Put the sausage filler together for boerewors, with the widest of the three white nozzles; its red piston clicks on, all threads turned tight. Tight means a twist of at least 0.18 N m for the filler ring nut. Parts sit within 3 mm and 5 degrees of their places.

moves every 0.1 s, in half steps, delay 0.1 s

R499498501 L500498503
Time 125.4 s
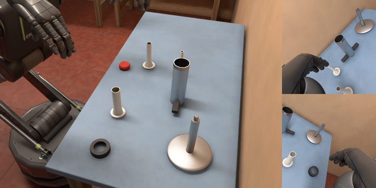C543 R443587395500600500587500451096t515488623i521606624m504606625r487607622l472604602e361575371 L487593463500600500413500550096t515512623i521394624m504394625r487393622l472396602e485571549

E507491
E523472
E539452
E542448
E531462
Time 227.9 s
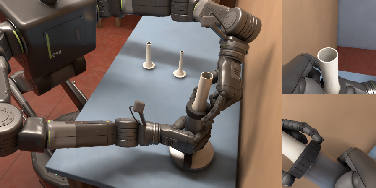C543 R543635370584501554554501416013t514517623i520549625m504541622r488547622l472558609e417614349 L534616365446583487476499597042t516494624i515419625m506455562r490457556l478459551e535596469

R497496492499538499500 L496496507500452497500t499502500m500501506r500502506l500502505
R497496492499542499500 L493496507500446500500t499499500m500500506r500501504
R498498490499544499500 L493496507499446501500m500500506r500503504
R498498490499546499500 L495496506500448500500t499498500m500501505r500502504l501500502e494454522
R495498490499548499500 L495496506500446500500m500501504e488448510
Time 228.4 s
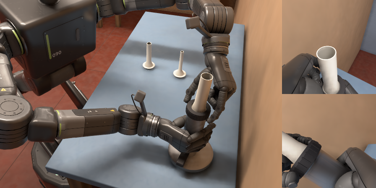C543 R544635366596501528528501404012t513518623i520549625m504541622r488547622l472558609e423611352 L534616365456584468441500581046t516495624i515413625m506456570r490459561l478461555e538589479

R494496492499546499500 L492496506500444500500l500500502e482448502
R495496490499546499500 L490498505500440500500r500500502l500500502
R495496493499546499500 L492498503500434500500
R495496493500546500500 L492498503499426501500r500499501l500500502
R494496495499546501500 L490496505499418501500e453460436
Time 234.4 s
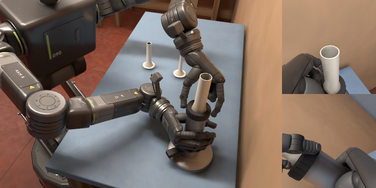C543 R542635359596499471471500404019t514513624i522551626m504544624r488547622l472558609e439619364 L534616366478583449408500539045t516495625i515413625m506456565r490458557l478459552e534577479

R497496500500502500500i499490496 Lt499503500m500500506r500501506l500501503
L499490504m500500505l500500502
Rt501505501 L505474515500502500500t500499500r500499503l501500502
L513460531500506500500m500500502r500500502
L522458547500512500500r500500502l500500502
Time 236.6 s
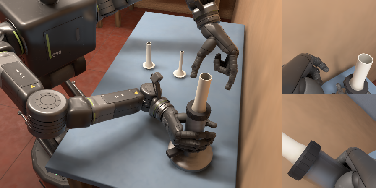C543 R542635359595499470470500405019t515512624i522549625m504544624r488547622l472559609e439619364 L542606381472583452414500550051t515498625i515408625m506457574r490460566l479461559e537578496

hold
R499496499503500500500
hold
hold
R497498500
R496498502500500503500
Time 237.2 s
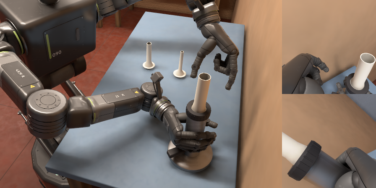C543 R543634359595499469469502405019t515512624i522549625m504544624r488547622l472559609e439619364 L542606381472583452414500550051t515498625i515408625m506457574r490460566l479461559e537578496

hold
hold
hold
R499494501501500499500
R500494503501500496500
Rt502505500
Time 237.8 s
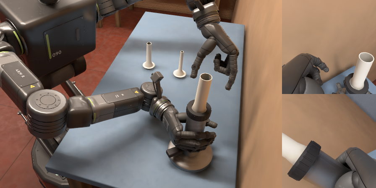C543 R543634359595499469469502405019t515512624i522549625m504544624r488547622l472559609e439618364 L542606381472583452414499550051t515498625i515408625m506457574r490460566l479461559e537578496

hold
hold
R497502500500502500500t501502500i499496498 L504498531
R497504500t499500500i500501500 L510498563
R499502501500502500500t500499500m500501500r500501500l500501500 L517496588
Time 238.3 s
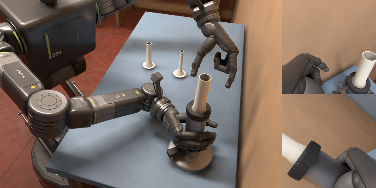C543 R543635359595498469469502405019t516512624i522548624m504544624r488547622l472559609e439619365 L543606385472583452413500550051t515498625i515408625m506457574r490460566l479461559e538579498

Rt500498500i500502500m500502500r500502500l500502500 L517496594e502520586
Rt500497500i500502500m500503500r500503500l500503500 L513498580e499518569
Rt500497500i500503500m500504500r500504500l500503500 L508498559e495510553
Rt500494500i501514500m500514501r500509500l500511500 L503498532e497506527
Rt499491500i500524500m500522501r500519501l500515501
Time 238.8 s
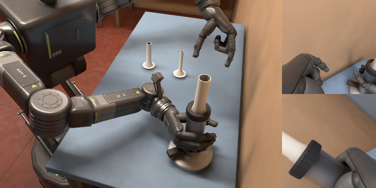C543 R543635360595497468468502405027t516509624i522553625m504549624r488551622l472563609e440620365 L547606405472583452413500550051t515498625i515408625m506457574r490460566l479461559e538583517

Rt499487500i499526500m500525501r500529500l499517501
Rt500483499i499523500m500523501r500524500l500518500
Rt501481496i499519500m500524500r500522499l502514499
Rt500485495i500514500m500520500r500518499l502510497
Rt500492496l501507497
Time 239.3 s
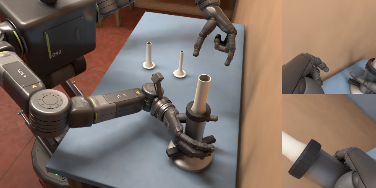C543 R543635360595498468468502405090t516484621i521590625m504587625r488587622l472590609e440620366 L547606405472583452414499550051t515498625i515408625m506457574r490460566l479461559e538583519

R494498500t500499499i500503500
R485498505500496500500t502504501
R472498513500492500500t501507503
R461496513501490499500t499506504
R452494513501490499500t498505503
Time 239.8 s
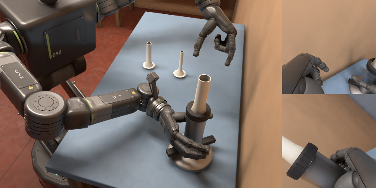C543 R538635362596498472472503404095t516486622i521595625m504595625r488596621l473593608e436619362 L547606405472583452414499550051t515498625i515408625m506457574r490460566l479461559e538583519

R440490513499486499500t499505502e453482460
R424488512499482499500t500505502e441460454
R413488509500480500500t500505501e431458453
R410484507500482500500t500504501
R407482504500484500500t500504500
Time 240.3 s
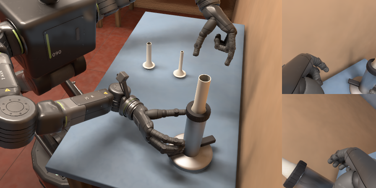C543 R519633365599498487487503401087t515493624i521595625m504595625r488596621l473593608e420612351 L547606405472583452414500550051t515498625i515408625m506457574r490460566l479461559e538583519

R405476500500486500500t500504500 L497498500
R418476498500490500500t500504500
R438482500499492499500
R467490500
hold
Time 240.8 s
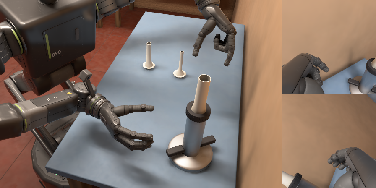C543 R502629365600498495495502400082t515498625i521595625m504595625r488596621l473593608e404608344 L547606405472583452414500550051t515498625i515408625m506457574r490460566l479461559e538583519

hold
R499498501
hold
hold
hold
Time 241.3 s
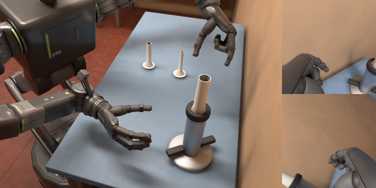C543 R501629365600497495495502400082t515498625i521595625m504595625r488596621l473593608e402607344 L547606405472583452414500550051t515498625i515408625m506457574r490460566l479461559e538583519

hold
hold
hold
hold
hold
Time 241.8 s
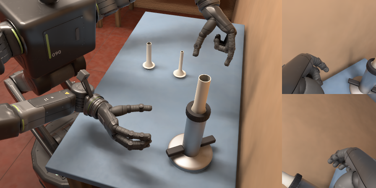C543 R501629365600498495495502400082t515498625i521595625m504595625r488596621l473593608e402608344 L547606405472583452414500550051t515498625i515408625m506457574r490460566l479461559e538583519

done
